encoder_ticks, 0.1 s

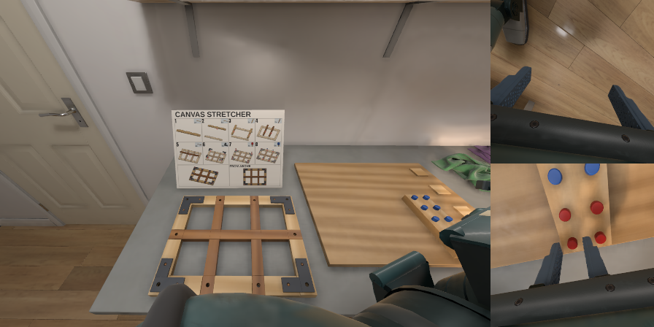R joints 93 129 -104 97 -94 79 -11, 112 -653 897, 0 0 -100, -34 -94 0, 30. L joints -15 31 -55 40 -145 8 -153, 21 369 402, 1 -1 -100, -1 100 -1, 110. Torso joints 404. Base. Head -20 39. Camera 110 -29 1342, 73 -27 -63, -34 -94 0
3111,3513,866,3151,982,2950,1921,30,1881,2396,1424,2505,393,2134,302,110,404,0,0,2048,1820,2494

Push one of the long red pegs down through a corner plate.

3113,3512,845,3148,979,2929,1921,30,1882,2396,1423,2504,394,2134,302,110,404,0,0,2048,1822,2495
